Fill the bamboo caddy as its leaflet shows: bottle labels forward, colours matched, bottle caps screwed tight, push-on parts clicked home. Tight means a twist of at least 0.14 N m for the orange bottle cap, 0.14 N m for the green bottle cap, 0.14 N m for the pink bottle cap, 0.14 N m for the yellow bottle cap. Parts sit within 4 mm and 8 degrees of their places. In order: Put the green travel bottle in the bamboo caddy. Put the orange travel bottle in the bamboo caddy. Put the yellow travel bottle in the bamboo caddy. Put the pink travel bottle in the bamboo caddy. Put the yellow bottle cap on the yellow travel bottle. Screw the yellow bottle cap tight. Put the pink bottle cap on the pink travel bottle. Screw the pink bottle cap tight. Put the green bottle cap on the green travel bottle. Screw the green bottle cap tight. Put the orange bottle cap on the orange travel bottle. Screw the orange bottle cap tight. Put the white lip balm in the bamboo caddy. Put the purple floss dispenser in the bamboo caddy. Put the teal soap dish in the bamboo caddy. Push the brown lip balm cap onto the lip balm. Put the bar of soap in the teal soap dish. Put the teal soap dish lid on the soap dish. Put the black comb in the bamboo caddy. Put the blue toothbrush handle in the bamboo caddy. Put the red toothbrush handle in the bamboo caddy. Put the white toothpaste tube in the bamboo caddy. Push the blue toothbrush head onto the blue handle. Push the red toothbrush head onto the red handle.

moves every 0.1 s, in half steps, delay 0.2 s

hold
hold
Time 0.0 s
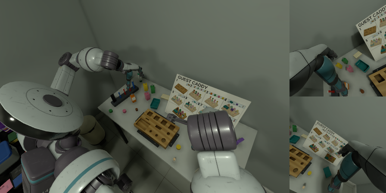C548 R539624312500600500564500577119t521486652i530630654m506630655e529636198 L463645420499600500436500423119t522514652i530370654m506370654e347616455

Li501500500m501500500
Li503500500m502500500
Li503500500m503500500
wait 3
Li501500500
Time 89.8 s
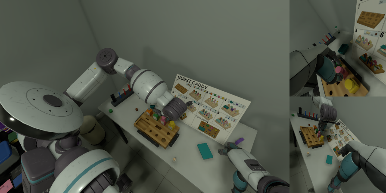C548 R556641281500600500510500600119t521486652i530630654m506630655e519672194 L505679368500600500557500418036t522470653i533414655m509413654e436597412

L499498497501466503500e503368387
L498496499500460500500e504372368
L502496501499468497500e502418403
hold
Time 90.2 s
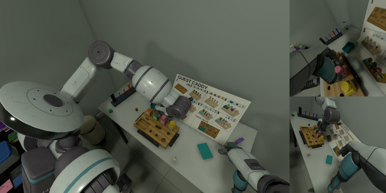C548 R556641281500600500510500600119t521486652i530630654m506630655e519672194 L505679368499600501577501436036t522470653i533414655m509413654e438573390

hold
L499500504499500502500
hold
hold
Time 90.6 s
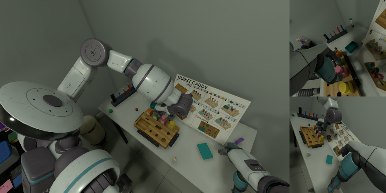C548 R556641281500600500510500600119t521486652i530630654m506630655e519672194 L506679369500600500581500441036t522470653i533414655m509413654e438569385

L499504497t499496500i500504500m500504500
L498508499t499492500i500507500m500507500e503498492
L497510501t500490500i500510500m500510500e502496489
L497506501t500499500i500501500m499500500e501494491
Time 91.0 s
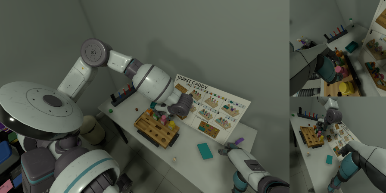C548 R556641280500600500510500600119t521486652i530630654m506630655e519672194 L506679368500600500581500441032t521468653i533416655m509415654e438569385

L498504499t501496498i500502499m500501499e502500497
Lt501490497i499504498m500503498
L500502500500514500500t501489497m500505498e497508515
L500500500500534500500t501492498e491520542
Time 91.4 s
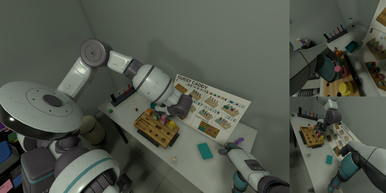C548 R556641281500600500510500600119t521486652i530630654m506630655e519672194 L505680368500600500581500441021t522462652i533421654m509420654e438569383

L497502501500562500500e485544581
L497502501500584500500t500491498i500505499m500504499e477574614
L499502502500598500500t500489498i500506499m500505499e470602632
L500502500501602498500t500488497e460596622
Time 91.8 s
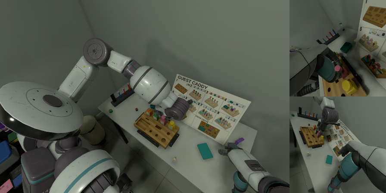C548 R557641280500600501510499600119t521486652i530630654m506630655e519672194 L505680368499600500552501415020t522461652i533421654m509421653e435577398

L500502500499602497500i499506498e448566600
L498502499499604497500t500487496i499508498m499506498
L498502499500604500500
L498504499500604500500e420502567
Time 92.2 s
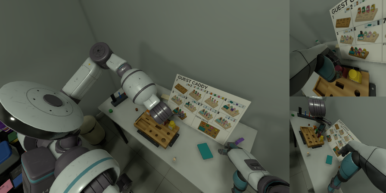C548 R557641281500600500510500600119t521486652i530630654m506630655e519672194 L505681368499600501483500402019t522461653i534422654m509422654e426591419

L500504500498604499500
L499502502497604498500e404520573
L498502503497602498500
L499502502497600498500e411534561
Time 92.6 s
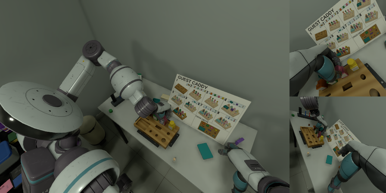C548 R556641281500600501510499600119t521486652i530630654m506630655e519672194 L505681368498600502421500438018t522461652i534423654m508422654e409593432

L499502502497592501500
L499502502497584501500
L501502503496576499500e457532529
L501502503496572499500
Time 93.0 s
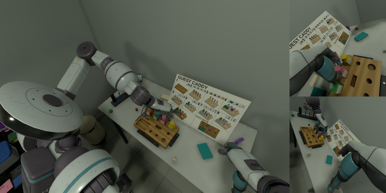C548 R556641281500600500510500600119t521486652i530630654m506630655e519672194 L505681368498600503400498499018t522461652i534423654m508422654e395598441

L502502501496568499500
L502502501496564499500
L503502502497564501500
L503502502497566501500e514570512
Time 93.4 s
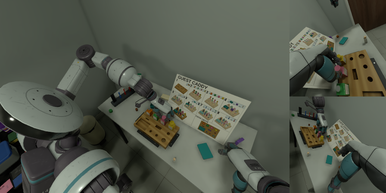C548 R556641281500600500510500600119t521486652i530630654m506630655e519672194 L505681368500600502411499546018t522460652i534423654m508422654e391606445

L502502501499570502500
L502502501499574502500
L503502499499582502500e554578488
L503502499498590503500
